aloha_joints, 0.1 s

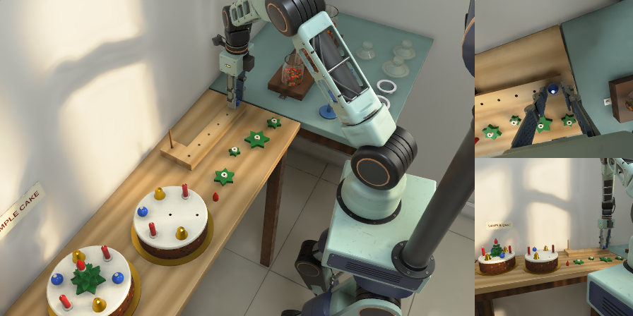R joints 19 41 -25 92 22 51 -40, 462 -321 60, 1 1 -100, -23 -97 -1, 36. Torso joints 390. Camera 130 708 1018, 20 -63 -75, -95 -31 1
[0.335, 0.720, -0.439, 1.612, 0.380, 0.894, -0.691, 0.26, 0.390]

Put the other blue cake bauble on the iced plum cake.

[0.338, 0.727, -0.434, 1.619, 0.385, 0.878, -0.695, 0.26, 0.390]
